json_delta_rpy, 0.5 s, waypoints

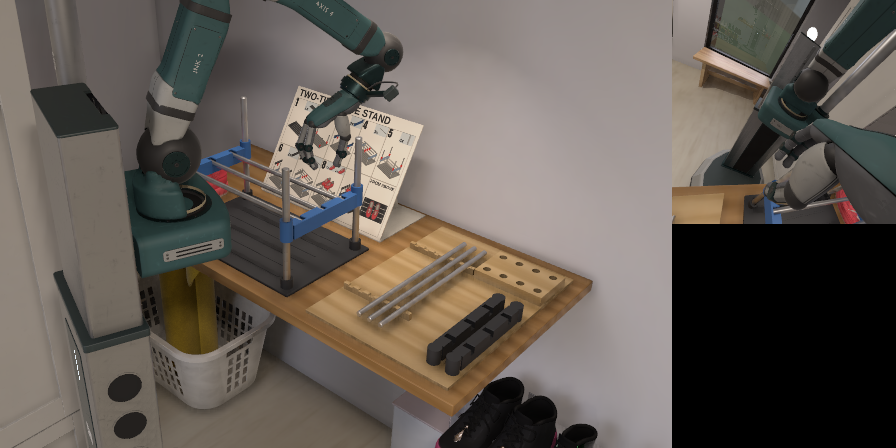R 353 -48 325, -8 -12 -99, -97 25 4, 32, tips 15 24 124, 24 70 125, 6 70 125. Base. Camera -290 -1240 929, 43 76 -48, 88 -48 2

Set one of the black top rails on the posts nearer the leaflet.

{"arm": {"position": {"x": 92.7, "y": -130.3, "z": -96.8}, "rotation": {"roll": -11.4, "pitch": -8.4, "yaw": -30.7}, "thumb": {"thumb_x": 0.1, "thumb_y": 0.0, "thumb_z": 0.0}, "index": {"index_x": -0.1, "index_y": -0.2, "index_z": 0.0}}, "base": {"forward": 0.1, "left": 0.0, "turn_left": 0.0}}
